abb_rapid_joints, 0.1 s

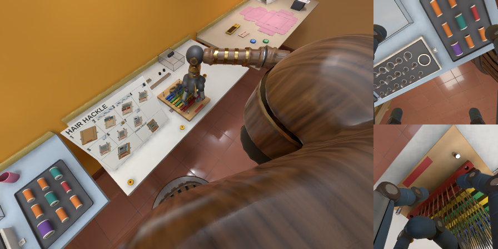R joints 77 78 -103 121 73 -85 31, 535 -386 85, 0 -1 -100, 97 26 0, 0, tips 0 -30 178, 59 0 181, 0 -26 114, -59 0 181. L joints 104 91 -77 118 97 -101 135, 413 621 336, 0 0 -100, 50 -87 0, 195, tips 0 110 179, 110 0 179, 0 -110 179, -110 0 179. Torso joints 340. Base. Camera 88 -36 767, 40 -27 -88, -56 -83 0
T_ROB_R: MoveAbsJ [76.5,78.0,-103.1,120.8,72.7,-85.4,31.4], vmax, fine, tool0;
T_ROB_R: g_MoveTo 0.0;
T_ROB_R: Set_thumb [0.0,-29.7,178.4];
T_ROB_R: Set_index [58.8,-0.1,180.8];
T_ROB_R: Set_middle [0.0,-25.9,113.5];
T_ROB_R: Set_ring [-58.6,-0.1,180.8];
T_ROB_L: MoveAbsJ [104.3,90.7,-76.6,118.3,97.2,-101.2,134.7], vmax, fine, tool0;
T_ROB_L: g_MoveTo 195.4;
T_ROB_L: Set_thumb [0.0,109.7,178.8];
T_ROB_L: Set_index [109.8,0.0,178.8];
T_ROB_L: Set_middle [0.0,-109.8,178.8];
T_ROB_L: Set_ring [-109.8,0.0,178.8];
Set_torso [340.1];
Set_base [0.0,0.0,0.0];

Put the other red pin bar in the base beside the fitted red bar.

T_ROB_R: MoveAbsJ [76.5,77.5,-103.6,120.4,72.1,-85.1,31.3], vmax, fine, tool0;
T_ROB_R: Set_thumb [0.0,-29.8,178.5];
T_ROB_R: Set_index [47.4,0.0,178.9];
T_ROB_R: Set_middle [0.0,-26.0,113.3];
T_ROB_R: Set_ring [-47.3,-0.1,178.9];
Set_base [0.0,-0.2,0.0];
